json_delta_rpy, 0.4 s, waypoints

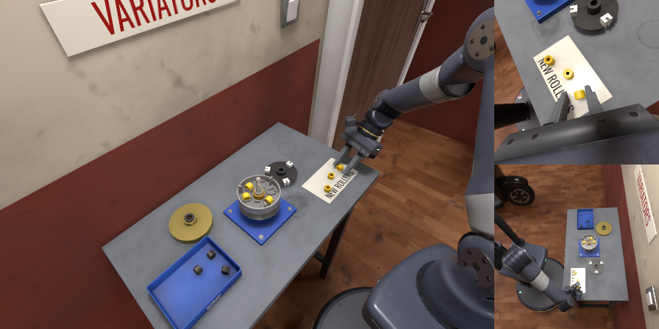R 470 -62 22, 3 56 -83, 100 -4 1, 32. Camera 108 459 631, 63 -32 -71, -51 -86 -6

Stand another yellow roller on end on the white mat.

{"arm": {"position": {"x": 0.0, "y": 0.0, "z": 15.0}}}
